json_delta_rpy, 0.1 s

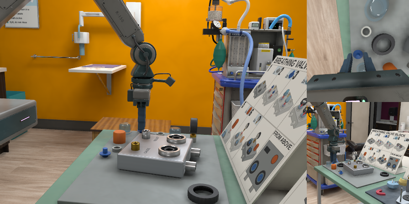R 533 175 35, 0 0 -100, 6 -100 0, 29. Base. Camera 642 -716 290, -8 98 -20, 100 9 3

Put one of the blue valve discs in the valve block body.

{"arm": {"grip": 0.00}}
